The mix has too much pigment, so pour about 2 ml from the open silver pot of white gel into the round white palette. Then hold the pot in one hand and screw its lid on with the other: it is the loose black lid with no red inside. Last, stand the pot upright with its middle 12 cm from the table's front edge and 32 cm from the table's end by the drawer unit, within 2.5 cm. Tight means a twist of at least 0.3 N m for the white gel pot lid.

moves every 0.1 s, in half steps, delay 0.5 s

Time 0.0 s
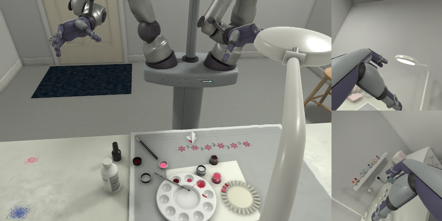C537 R431574440545516412411497454106t516488636i528615637m506616638r482616634 L559573424472521406428560535105t517512636i528385637m506384638r482384634

hold
Rm500498500
Rm500480500r501490502
Rm500458495r504459498
Rm500436476r506431479
Rm500442461r505432459
Rm500464467r503459464
Rr501483474
Rr500495488
Rm500499498r500497492
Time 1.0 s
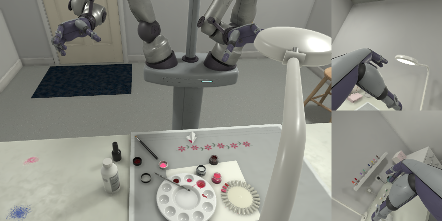C537 R431575440545516412411497454096t516488636i528615637m505585636r485589635 L559573424472521406428560535105t517512636i528385637m505384638r482384634

hold
Lr501510502
Lr504541499
Lr506569479
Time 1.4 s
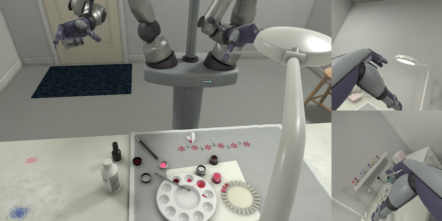C537 R431575440545516412411497454072t517488636i528615637m506537600r489533594 L559573424472521406428560535105t517512636i528385637m506384638r482384634

Lr505569459
Lr503541463
Lr501515479
Lr500505490
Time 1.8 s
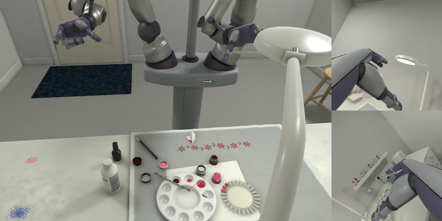C537 R431575440545516412411497454072t517488636i528615637m505536599r489531588 L559573424472521406428560535105t517512636i528385637m506384638r483390635

Ri500499500 Lr500503491
R501502498500498502500t500506501i499494501 L500500500500502500500t500494501i499506501m500506500
R503504495503494503500t500511501i499488501 L500502498499504502500t500489501i499511501m500512500
R507510488506490507500t500512501i499486501 L499504496500508506500t500488501i499512500m500512500
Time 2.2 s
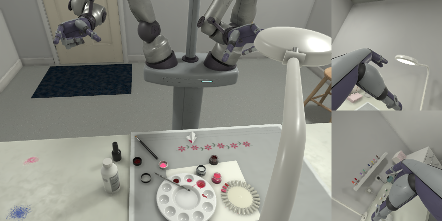C537 R431575440545516412411497454072t517488636i528615637m505536599r489531588 L559573424472521406428560535105t517512636i528385637m505384638r489465598

R512514482509484510500t500512500i499489500 L499506494498512509500t500488500i499510500m500512500
R515518478510478514500t500511500i499490500 L499506490497518511500t500489500i499510500m500512500
R517522471513474517500t500511500i499490500 L497506486498522515500t500489500i499511500m500512500
R521526468514472521500t500512500i499490500 L498502484497522519500t500488500i499510500m500512500
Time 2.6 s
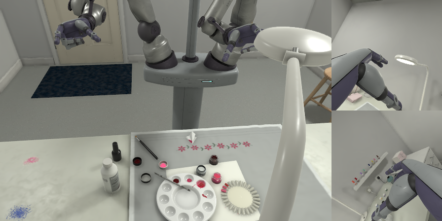C537 R431575440546517413412497453066t517491636i528611638m506536599r489531588 L559573424471521407428560535104t517509637i528389638m506388638r489469588

R519524470514472523500t500511500i499490500 L498500484495522520500t500489500i499510500m500511500
R519524470514474523500t500510500i499490500 L497500482495522520500t500491500i500504500m500505500
R521524468512474524500t500504500i499493499m500500499r500500499 L497500480497522521500t500498500i500505500m500504500
R523524467513476526500t501518496i498480495m500498496r500499496 L497502480498522523500t500498500i500504500
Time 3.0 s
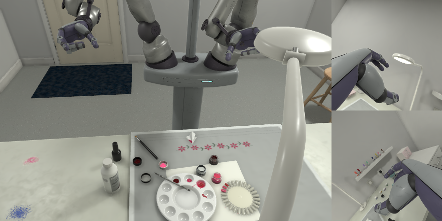C537 R435579436556527421420493441043t517506637i527595639m505536599r489531588 L558574422460517410428555542074t517494637i527403638m505404638r489469588

R523524467513476526500t500501500i500499500m500500501r500500501 L497502482498522523500t500497499i500504499m500504499r500501500
R523524469511476528500t500507499i499493499m500499500r500499500 L498504484500522523500t501483497i499509498m500510497r500502496
R523524469509478529500t499493501i501509502m500501502r500501502 L498508486502522522500t500497500i500503500m500502500r500501500
R525524469509480529500 L499510488503522520500t500504501i500499501m500497501r500500501
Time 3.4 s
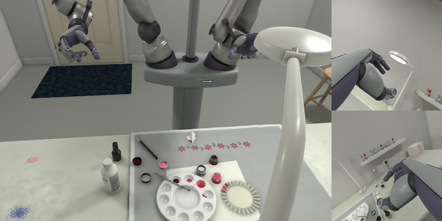C537 R440585430564545438436487425024t517519637i525583639m506536599r489531588 L556574418443506418429546553051t517481637i526413638m505415638r489469588

R527524466508480531500t500495501 L497514488505524519500
R528526466506480531500 L498516490505524521500r500499501
R529528468506480531500 L498520492507522521500t500501500
R529528468502480532500 L497520495509522518500
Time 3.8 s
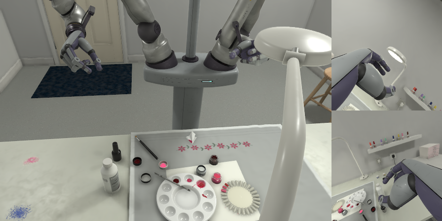C537 R445591423563562454454483413012t517526636i525574637m505536598r489530587 L555574415430495429432534565034t517472636i525421637m505422636r489470586

R531530467500482533500 L495522497509524518500
R530530465498482533500 L495524497509524520500
R531530467498482532500 L495524497511522520500
R531534467496482532500 L493522498511522518500
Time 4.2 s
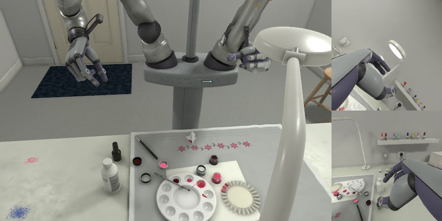C537 R450598417553578467472480406021t517521637i525580638m505536598r489531588 L554577413420485442440521577045t517480637i525418638m505417638r489470588

R531532467494482533500 L493520498509522518500
R533534467492482533500 L495520495509522518500
R533534467492482533500 L495518495509522518500
R535534466492482533500 L494514491509524518500
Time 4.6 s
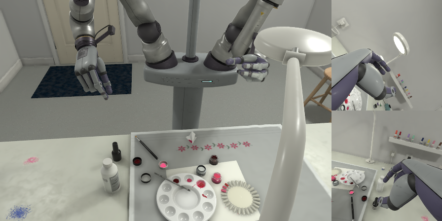C537 R456604409536589474492476403021t517521637i525581638m505536598r489531588 L553582413414476455453507588045t517480637i525418638m506417638r489469588

R533532467491484531500 L493514489509524518500
R533534467491484531500 L495514489509524518500
R533534469492482533500 L495512489507524519500
R533534469492482533500 L493510489506524517500
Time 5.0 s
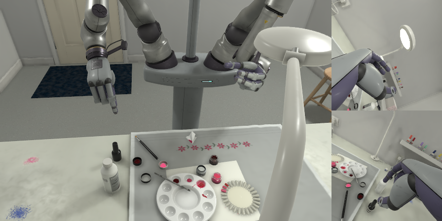C537 R462612402517595474511471405021t517521637i525581638m505536598r489531588 L551586412411467468468495595045t517480637i525418638m505417638r489469588

R531532467491484531500 L493512489506526515500
R533534467491484531500 L493512487506526515500
R533536467492482533500 L493514487505528513500
R531536467492482533500 L493512487505528511500
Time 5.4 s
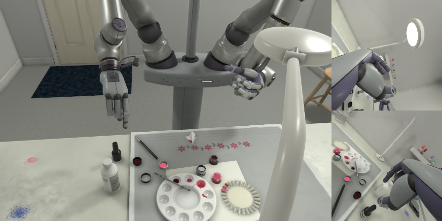C537 R468620395497595469531471409021t517521637i525581638m506536598r489531588 L550588411412455482488485598045t517480637i525418638m505417638r489469588

R533536467489482532500 L492512485505528511500
R532540471489482528500 L491512488502528508500
R530544472490482525500 L493512487501528506500
R523546478491484521500 L495510487501526504500
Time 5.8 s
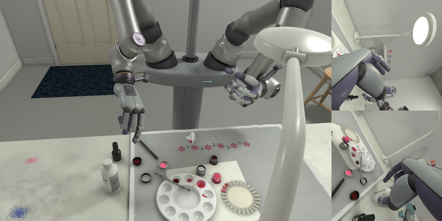C537 R475628388479590462549476416021t517521637i525581638m505536598r489531588 L548590409416445497509481598045t517480637i525418638m505417638r489469588

R516546483493488514500 L493510489500522502500
R512540491496494507500 L496508493500516500500
R503530495497498503500 L497504497500510500500
R500518500 L500502498500506500500
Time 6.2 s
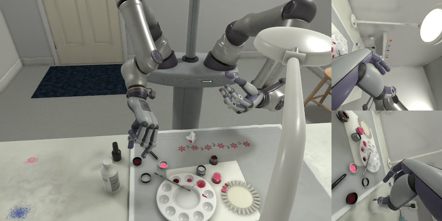C537 R481636380465580452564483425021t517521637i525581638m505536598r489531588 L546592407422439514532480593045t517480637i525418638m506417638r489469588

L500500498
R500500500
hold
hold
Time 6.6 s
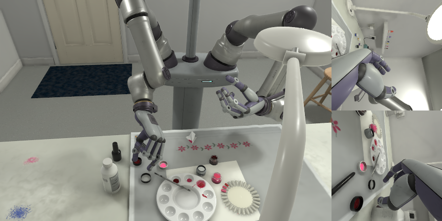C537 R484645377461575446571487431021t517521637i525581638m506536598r489531588 L545594405426438525546480587045t517480637i525418638m506417638r489469588

R501502498
R505504495
R508510490
R511514485
R511520485
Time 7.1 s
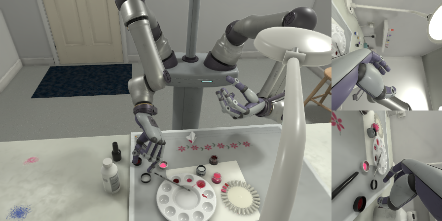C537 R484646377461574445571486431021t517521637i525581638m505536598r489531588 L545594405426438527547480586045t517480637i525418638m506417638r489469588

R510524489
R506522492
R501522498
R500516500
